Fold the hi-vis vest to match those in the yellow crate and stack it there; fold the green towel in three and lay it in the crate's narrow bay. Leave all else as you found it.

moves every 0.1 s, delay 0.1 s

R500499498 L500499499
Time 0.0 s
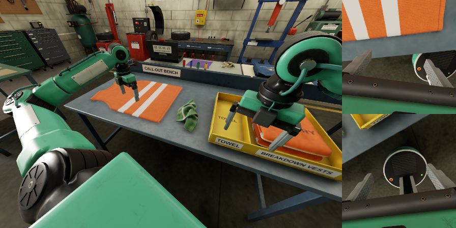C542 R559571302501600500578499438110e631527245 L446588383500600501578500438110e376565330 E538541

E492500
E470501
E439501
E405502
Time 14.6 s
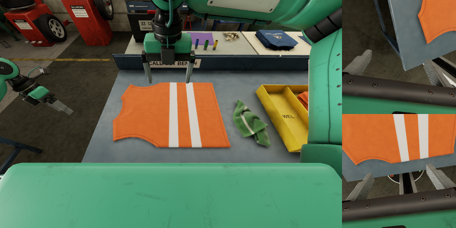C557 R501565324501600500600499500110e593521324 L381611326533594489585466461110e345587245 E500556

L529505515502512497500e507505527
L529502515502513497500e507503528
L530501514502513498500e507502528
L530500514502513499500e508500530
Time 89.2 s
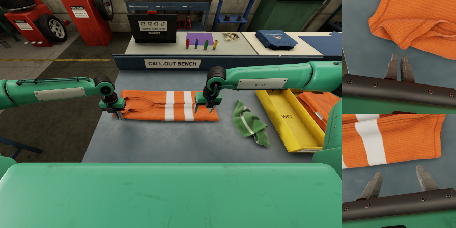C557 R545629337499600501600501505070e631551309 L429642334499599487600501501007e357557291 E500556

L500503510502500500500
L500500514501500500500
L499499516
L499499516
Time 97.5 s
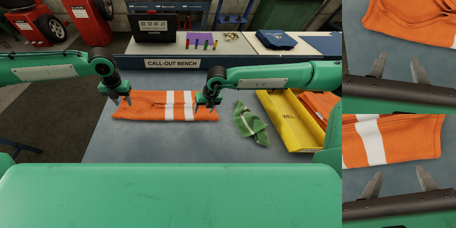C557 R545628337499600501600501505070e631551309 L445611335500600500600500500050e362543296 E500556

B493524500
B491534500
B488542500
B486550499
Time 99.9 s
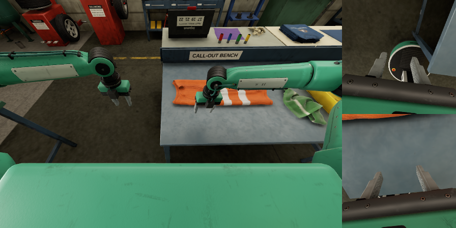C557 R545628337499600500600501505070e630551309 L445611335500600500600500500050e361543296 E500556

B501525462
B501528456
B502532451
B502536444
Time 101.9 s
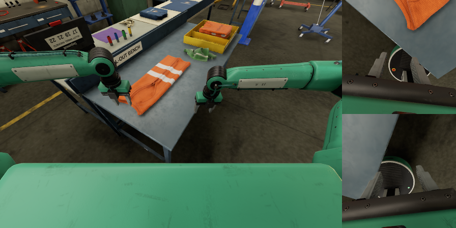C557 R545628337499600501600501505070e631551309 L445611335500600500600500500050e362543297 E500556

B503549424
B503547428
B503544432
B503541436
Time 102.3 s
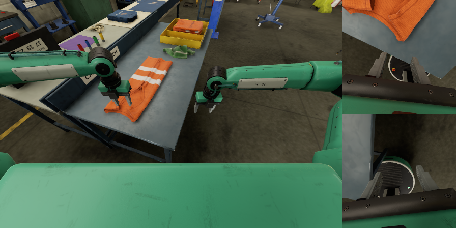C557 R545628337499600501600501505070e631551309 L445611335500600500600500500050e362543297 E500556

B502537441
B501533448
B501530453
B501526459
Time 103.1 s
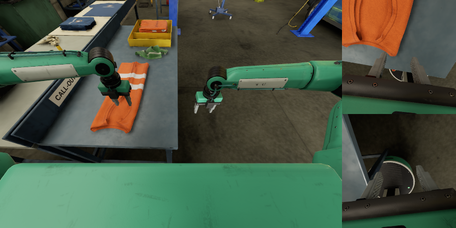C557 R545628337499600501600501505070e631551309 L445611335500600500600500500050e362543296 E500556

hold
hold
hold
hold
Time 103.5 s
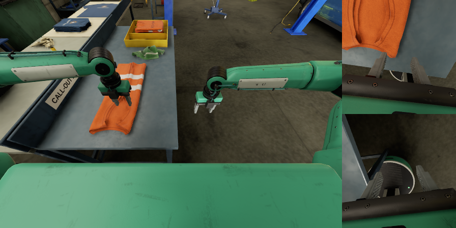C557 R545628337499600501600501505070e631551309 L445611335500600500600500500050e362543296 E500556

hold
hold
B500504500
B500512500
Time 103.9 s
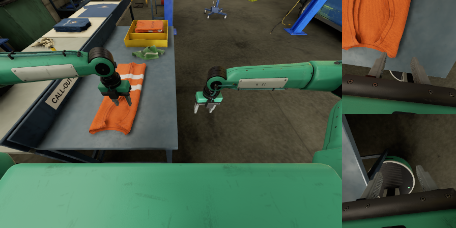C557 R545628337499600501600501505070e631551309 L445611335500600500600500500050e362543296 E500556

B501523500
B501534501
B502544501
B502552501
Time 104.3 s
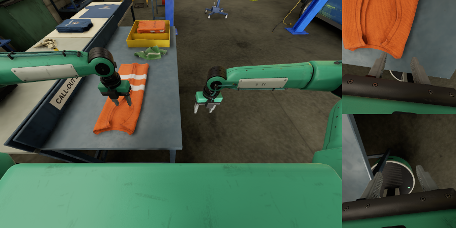C557 R544628337499600501600501505070e629551309 L445611335499600500600501500050e360543296 E500556

B502560501
B502565501
B502567501
B502569502
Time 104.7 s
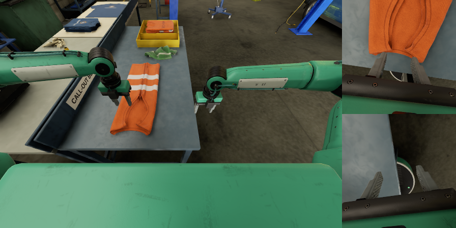C557 R545628337499600501600501505070e631551309 L445611335500600500600500500050e362543296 E500556

B502569502
B502566502
B502562501
B502556501
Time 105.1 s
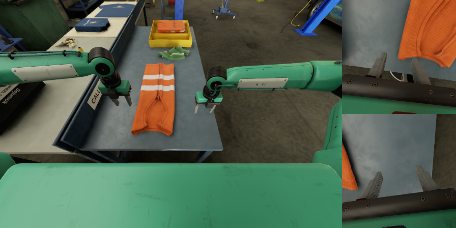C557 R545628337500600501600500505070e632551309 L445611335500600500600500500050e363543296 E500556

B502547501
B501539501
B501529501
B501518500
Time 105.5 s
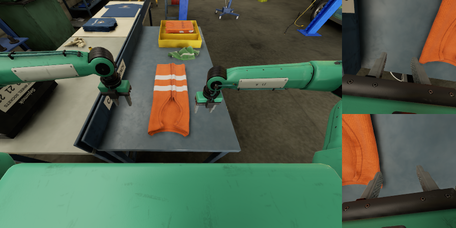C557 R546628337500600501600500505070e632551309 L446611335500600500600500500050e363543296 E500556

hold
hold
hold
hold
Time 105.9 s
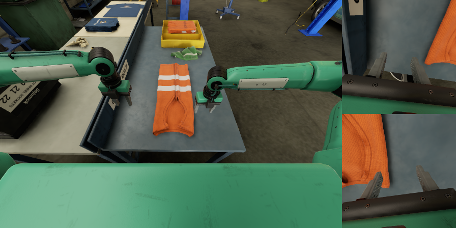C557 R546628337499600501600501505070e632551308 L446611335500600500600500500050e363543297 E500556

hold
hold
hold
hold
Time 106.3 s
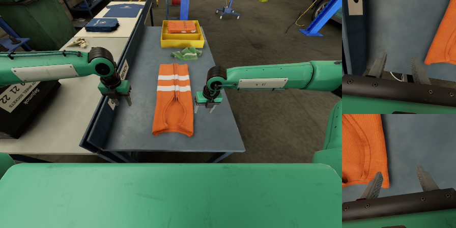C557 R545628337499600501600501505070e631551309 L445611335500600500600500500050e362543296 E500556

R498499497502500501468 L507500497502500500488
R494499495504501501500 L513502495504500499500
R491500492506502501500 L520505493507500498500
R488500490508502502500 L524507492509500498500
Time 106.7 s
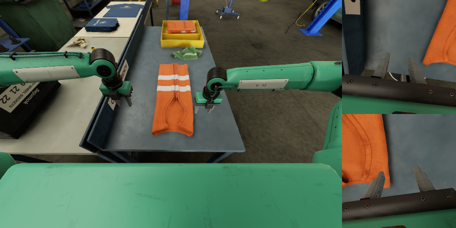C557 R544628336499600503600501505050e631551309 L448611334500600502600500500038e363543298 E500556

R486500489510502503500 L528509492510500498500
R486501489511502503500 L530511491511499498500
R487502489511502502500 L529513491512499497500
R488502490512502502500 L526514491512500497500e516507517
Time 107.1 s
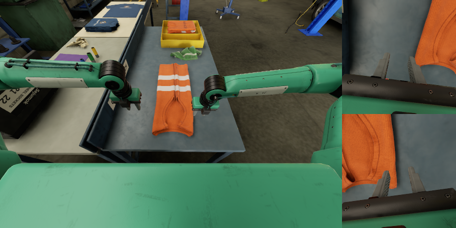C557 R538629332496599517600504502038e630552310 L459615331503599516600497500038e368545304 E500556

R490503490512502502500 L523515492512500497500e518508517
R491504490512502502500 L521516492513499498500
R492505491512502502500 L519517492513499498500
R493507492513501502500 L517519493513499498500
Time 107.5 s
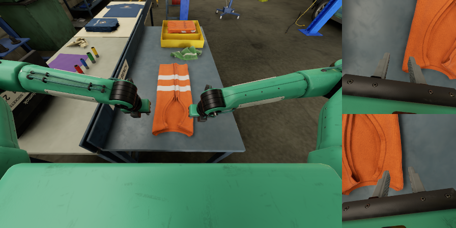C557 R534630329494594533600507500038e627555313 L469622328507594533600493500038e375549311 E500556

R493509492513501502500 L515520494513499498500
R494511492513501502500 L514522493513499498500
R495511493512501502500 L512521494512499498500
R497511494510501502500 L509520495511500498500
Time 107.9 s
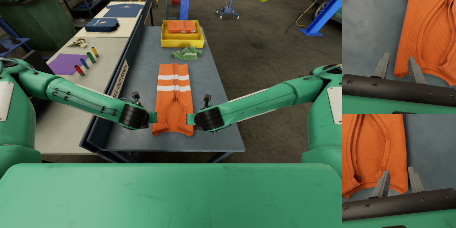C557 R531634326492586550600510500038e623563315 L476630325508586550600490500038e384559318 E500556

R497509495508501501500 L506515496509500499500e514519506
R498507497506501501500 L504511496506500499500
L502506498504500499500
R500500499502500500500
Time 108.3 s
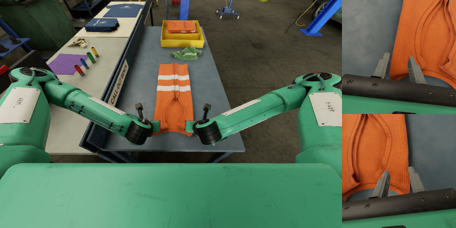C557 R530638324491579561599512500038e620570316 L479637323510579561599488499038e390568321 E500556

hold
R500500499500500500500
R500500499
hold
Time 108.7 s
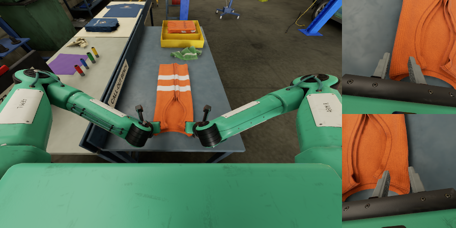C557 R530638324491578562599512500038e620571316 L479638323510578562599487499038e390569321 E500556

R500500498 L500500498
R500502498 L501502497
R500504497 L501504496
R500506496 L502505496500499501500
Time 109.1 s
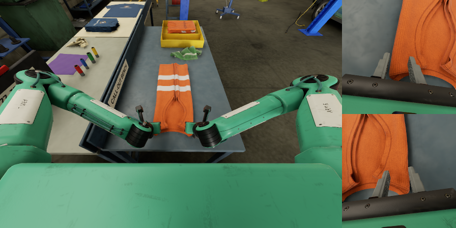C557 R530639324491578562599512500038e620571316 L479639323510578562599487499038e390570321 E500556

R500507496 L501507496
R500508497 L501508496
R500508498 L501508497
R500508498 L501508498
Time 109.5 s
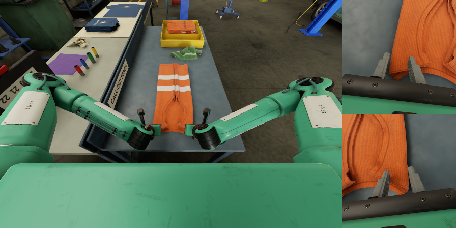C557 R530642322491578562599512500038e619574316 L479642322509578562599488500038e392573321 E500556

R500507499e499502500 L500508498
R500507499e499500501 L499507498499500500500
R500505499e499501500 L499505499
R500503499 L500503500
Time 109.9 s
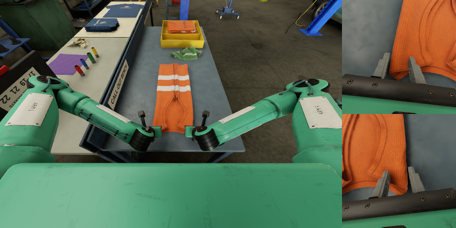C557 R530646322490578562599512500038e619576316 L479646321509579561599488500038e393576321 E500556

R500501499
L500500499
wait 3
R500500499
L500500499
hold
R499501499
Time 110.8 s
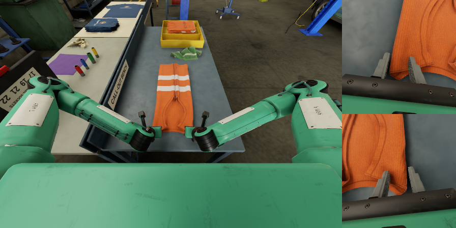C557 R530647322490578562599512500038e619577316 L479647321509579561599488500038e393577321 E500556

L500500499
hold
L500501499
R500500500
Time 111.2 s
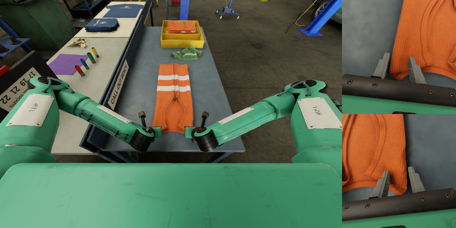C557 R530647322490578562599512500038e618577316 L479647321509579561599488500038e393577321 E500556

R500500500500500500494 L500500499500500500494
R500501499
hold
hold
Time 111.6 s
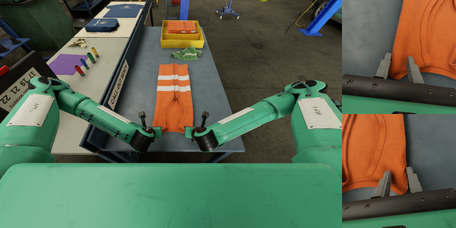C557 R530648322490578562599513500033e618577316 L480647321509579561599488500032e393577321 E500556

R500500499500500500494 L500500500500500500494
hold
L500501499
R500501499
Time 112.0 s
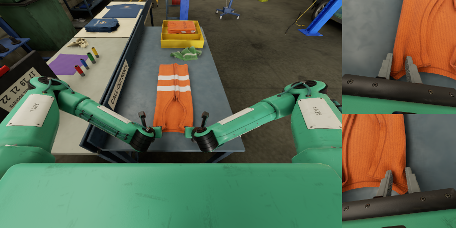C557 R530648322490578562599513500027e619577316 L480647322509579561599488500027e393577321 E500556

R500501499499500499495 L500500499500500500495
hold
R501501499500500500500
hold
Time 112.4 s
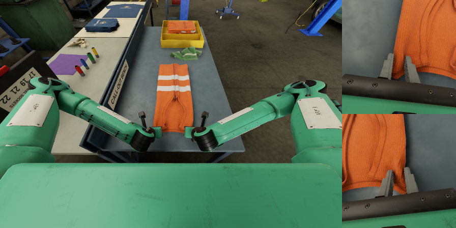C557 R529648322490578561599512500023e618577316 L480647321510579561599488500022e393577321 E500556

R501501499500500500493 L500501499500500501494
hold
L499500500
L499500500500500500500
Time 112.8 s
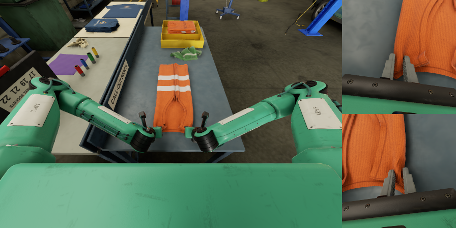C557 R530648322490578562599513500017e619577316 L480647321509579561599488500017e393577321 E500556

R500501500500500499494 L499501499500500500493
hold
hold
R501501499 L499500499
R501501499499500500494 L499500499500500500494
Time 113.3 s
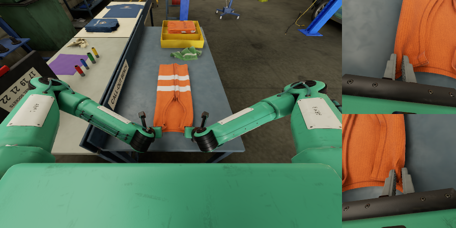C557 R529648322490578562599513500013e618577316 L480647322510578561599488500012e393577321 E500556

R501501500499500500494 L500501499500500500494
R501501500500500499495 L500501499500500501495
R501501499500500499495 L500501499499500501495
hold
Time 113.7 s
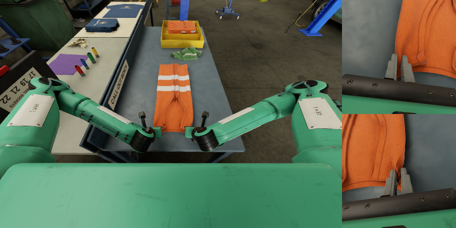C557 R530647322490578562599513500009e619577316 L480647322509578562599488500009e393577321 E500556

hold
L499500499500500500500
hold
hold
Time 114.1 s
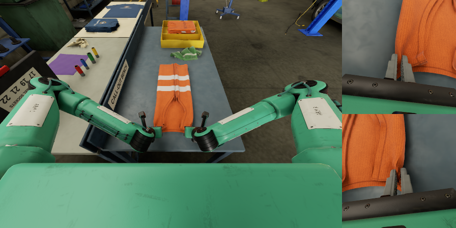C557 R530647322490578562599513500009e619577316 L480647321510578561599488500008e392577321 E500556

hold
R501497499498500499500 L500497500498500501500
R501492499496500499500 L500492500496500501500
R500486500493500499500 L500486500493501501500
R500480500491499499500 L499481499491501501500
